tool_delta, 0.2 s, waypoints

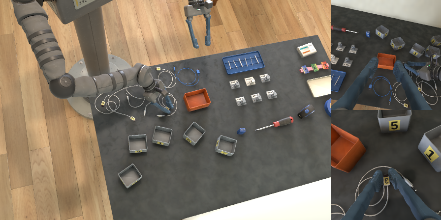R 159 1407 529, 55 77 -33, -52 1 -86, 13. L 271 1133 725, 24 62 -75, -95 0 -30, 36. Camera 2226, 10 93 35, 99 -10 0

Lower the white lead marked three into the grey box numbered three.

R501502499499500500487 L500500500500500500500
